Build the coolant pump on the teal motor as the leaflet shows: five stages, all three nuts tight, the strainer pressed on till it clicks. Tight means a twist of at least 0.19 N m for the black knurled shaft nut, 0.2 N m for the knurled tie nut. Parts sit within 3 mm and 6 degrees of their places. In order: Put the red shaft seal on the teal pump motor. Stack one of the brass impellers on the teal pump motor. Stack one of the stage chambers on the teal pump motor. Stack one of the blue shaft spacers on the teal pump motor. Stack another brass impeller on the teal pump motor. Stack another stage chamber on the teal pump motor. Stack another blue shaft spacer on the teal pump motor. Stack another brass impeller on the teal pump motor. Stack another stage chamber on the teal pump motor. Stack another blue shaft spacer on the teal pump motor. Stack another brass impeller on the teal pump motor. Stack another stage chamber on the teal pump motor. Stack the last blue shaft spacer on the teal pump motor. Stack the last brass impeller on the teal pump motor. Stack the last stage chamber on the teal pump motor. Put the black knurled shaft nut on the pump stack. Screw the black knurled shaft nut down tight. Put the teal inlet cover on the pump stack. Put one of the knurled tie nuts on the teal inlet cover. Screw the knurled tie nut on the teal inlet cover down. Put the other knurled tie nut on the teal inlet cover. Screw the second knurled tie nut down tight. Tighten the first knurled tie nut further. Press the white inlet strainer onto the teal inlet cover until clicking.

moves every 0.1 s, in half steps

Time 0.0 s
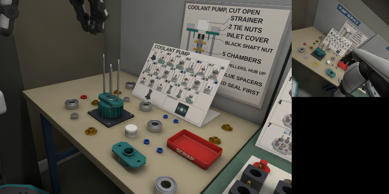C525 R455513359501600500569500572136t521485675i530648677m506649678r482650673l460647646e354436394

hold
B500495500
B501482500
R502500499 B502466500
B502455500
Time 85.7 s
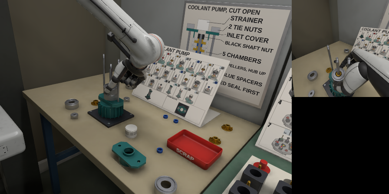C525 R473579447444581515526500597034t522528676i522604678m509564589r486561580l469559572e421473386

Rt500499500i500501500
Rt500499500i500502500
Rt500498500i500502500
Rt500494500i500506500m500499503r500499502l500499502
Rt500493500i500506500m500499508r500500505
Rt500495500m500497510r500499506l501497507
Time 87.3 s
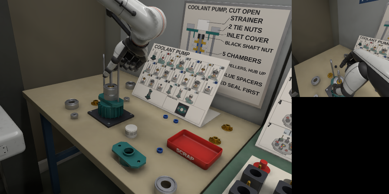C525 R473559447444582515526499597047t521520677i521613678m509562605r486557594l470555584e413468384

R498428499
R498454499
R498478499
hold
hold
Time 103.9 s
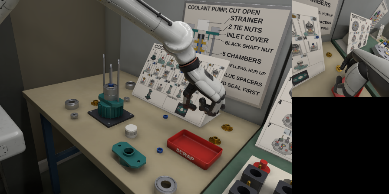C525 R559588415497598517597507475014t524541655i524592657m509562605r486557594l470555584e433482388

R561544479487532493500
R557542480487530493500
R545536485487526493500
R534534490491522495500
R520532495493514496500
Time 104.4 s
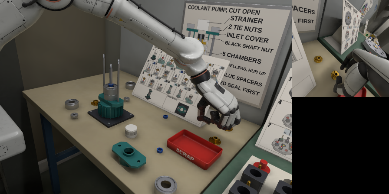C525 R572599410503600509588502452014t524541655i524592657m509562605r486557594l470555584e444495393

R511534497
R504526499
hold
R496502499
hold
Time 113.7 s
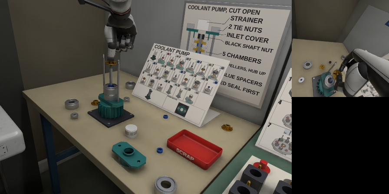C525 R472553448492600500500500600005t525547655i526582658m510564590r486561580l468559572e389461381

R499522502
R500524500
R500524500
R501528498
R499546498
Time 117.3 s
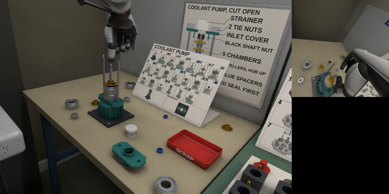C525 R472553448492600500501500600014t524541654i524592656m509562605r486557594l470555584e389461381

hold
hold
hold
Rt501497506i499506508
Rt500482518i496523519
Rt501461522i496543520
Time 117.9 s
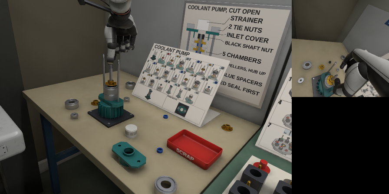C525 R472553448492600500501500600036t525529669i521610673m509562605r486557594l470555584e389461381

Rt498455514i499541510
Rt498465502
Rt497483497i501512497
Rt498493498
Rt499497499
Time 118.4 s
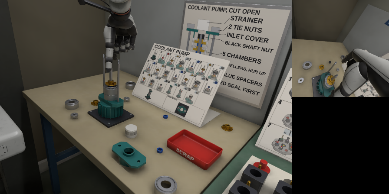C525 R472553448492600500501500600098t521485675i521646677m509562605r486557594l470555584e389461381

hold
Rt500503501i500499501
R501488498t500511501i500493501
R501472498t500516501i500490501
R489450501502500501500t500512500i500487500
R476430506501498502500t500511500i500488500
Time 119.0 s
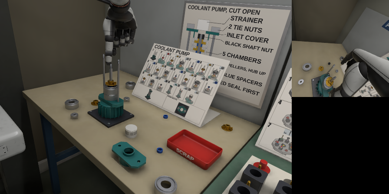C525 R471545448492600501501499600075t521501677i521632678m509562605r486557594l470555584e387461381

R449440511500496508500t500512500i500488500
R423470517499492512500t500513500i500487500
R409510521498490514500t500511500i500488500
R411540522498492514500t500501500i500498500
R416558521498492514500t500509500i501491500m500500498r500500497l500501498
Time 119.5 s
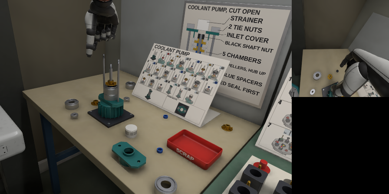C525 R450545453482598499494500600053t522515677i521617678m509562605r486557594l470555584e379460378

R418560520500492515500t500503500i500497500m500500501r499500500l500500501
R418560520500492515500t500504500m500500501r500500501l500500501
R416562519500492515500
R427568516501492513500
R446574510502494509500
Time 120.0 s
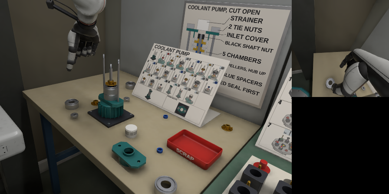C525 R429562458471596496486500599046t522520677i521613678m509562605r486557594l470556585e378460378

R467580506
R487584503
R498586499
R501586498
R501586498
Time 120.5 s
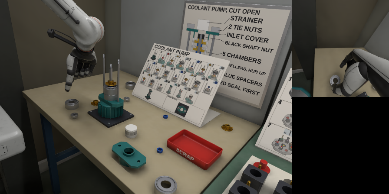C525 R426585459469595496485499599046t522520677i521613678m509562605r486557594l470556585e387461385

R501586498
R501572498
R501552498
R501530498
hold
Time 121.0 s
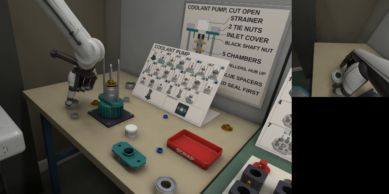C525 R426600460469595496486499599046t521520677i521613678m509562605r486557594l470556585e398464392

hold
hold
R499506502
R498514506
R498520508
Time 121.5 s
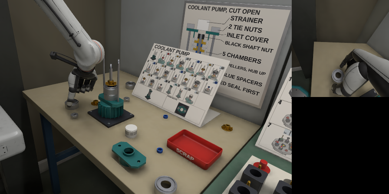C525 R426602461470595497486499599046t521520677i521613678m509562605r486557594l470556585e399465393

R498524508498502499500
R499522504
R500516500
R501508498
hold
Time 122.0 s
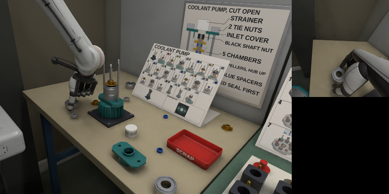C525 R426607461470595496487500599046t521520677i521613678m509562605r486557594l470556585e403466396

hold
Rt500502500i500497500
Rt500504500i500495500
Rt500504500i500495500
Rt500504500i500495500
Rt500504500i500495500
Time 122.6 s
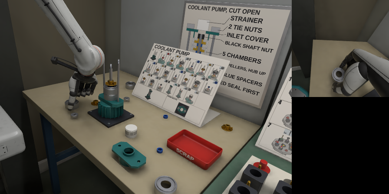C525 R426607461470595496487500599039t522524677i521608678m509562605r486557594l470556585e402466395

Rt500504500i500495500
Rt500505500i500495500
Rt500501500i500499500
Rt500506499i500495499m500500499r500500498l501500499
Rt500511498i501489498m500499495r500500496l501500496
Rt501515497i502485497r500500496
Rm500500495r500500496l501501496
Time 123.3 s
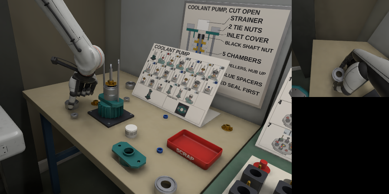C525 R426607461470595496487500599033t521529676i521604678m509561601r486557591l470556581e402466395

Rt501515497i502484497m500500495r500500496l501501496
Rr500500496
Rm500500496r500501496l500501497
R499496498t501515498m500500496r500501496l500501497
R499482498
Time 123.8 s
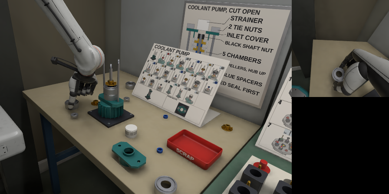C525 R426607461470595496487500599032t521529676i522603678m509562594r486558584l470558576e402466395

R500466500m500501496r499501496l500501497
R500450500
R500440500
R501436498m500502498r500502499l500501499
R501436498
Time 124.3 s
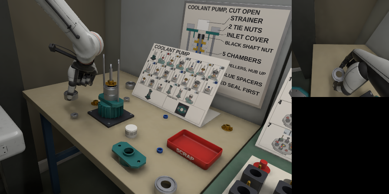C525 R426594461470595496487500599033t521529677i522603678m509563590r486559580l469559573e393462389

R500436500
R500438500t502515497r499502499
R500438500
R501436498
R501436498
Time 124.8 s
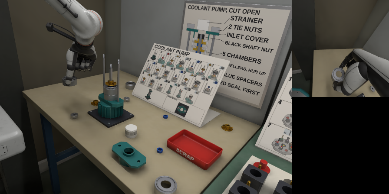C525 R426577461471596496487500599034t522529676i522603678m509564589r485561579l469560572e383460382

R500438500
R500436500
R502436499
R509438496
R522440494501504502500
